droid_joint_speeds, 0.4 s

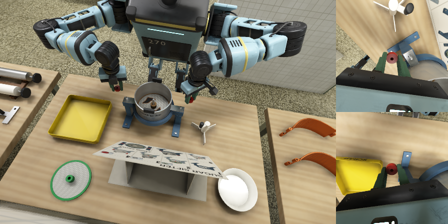R joints 115 48 -82 125 -88 96 -121, 405 -187 130, 0 0 -100, -32 95 0, 28. L joints 149 40 -115 121 -72 75 117, 421 166 165, 1 0 -100, 69 -72 1, 28. Torso joints 400. Base. Camera 897 104 803, -52 -4 -85, -17 98 6

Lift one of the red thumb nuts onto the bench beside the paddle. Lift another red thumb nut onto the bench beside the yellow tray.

[-0.41, 0.33, -0.23, 0.25, -0.52, -0.31, 0.80, 0.82, -0.29, 0.34, -0.20, 0.43, -0.58, -0.17, -1.71, 0.82, -0.001, 0.000, 0.000, 0.000]
